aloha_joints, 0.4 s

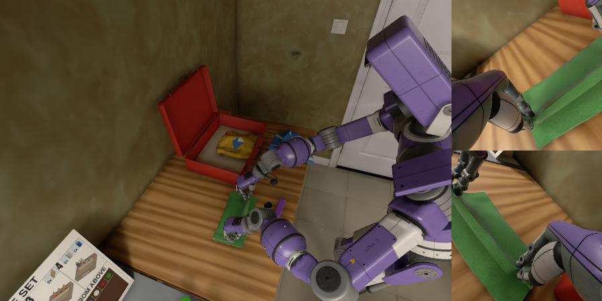R joints 62 14 -58 76 25 -58 28, 562 17 51, 1 0 -100, 91 42 1, 0, tips 16 37 125, 26 47 125, 4 49 125, -13 47 121. L joints 65 48 -70 94 30 -53 56, 539 212 51, 0 0 -100, -100 3 0, 0, tips 11 -39 125, 19 -52 126, 4 -52 126, -13 -47 122. Torso joints 484. Base. Camera 348 735 1009, 28 -68 -67, -94 -35 -3
[1.135, 0.834, -1.228, 1.635, 0.520, -0.922, 0.977, 0.00, 0.011, -0.039, 0.125, 0.019, -0.052, 0.126, 0.004, -0.052, 0.126, -0.013, -0.047, 0.122, 1.074, 0.238, -1.011, 1.334, 0.435, -1.019, 0.489, 0.00, 0.016, 0.037, 0.125, 0.026, 0.047, 0.125, 0.004, 0.049, 0.125, -0.013, 0.047, 0.121, 0.484, 0.000, 0.000, 0.000]

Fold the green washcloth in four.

[1.141, 0.821, -1.236, 1.610, 0.558, -0.931, 0.952, 0.00, 0.018, -0.066, 0.113, 0.020, -0.036, 0.119, 0.005, -0.044, 0.121, -0.013, -0.048, 0.122, 1.081, 0.228, -1.014, 1.304, 0.472, -1.029, 0.463, 0.00, 0.017, 0.061, 0.114, 0.019, 0.035, 0.119, 0.005, 0.043, 0.122, -0.013, 0.047, 0.121, 0.484, 0.000, 0.000, 0.000]
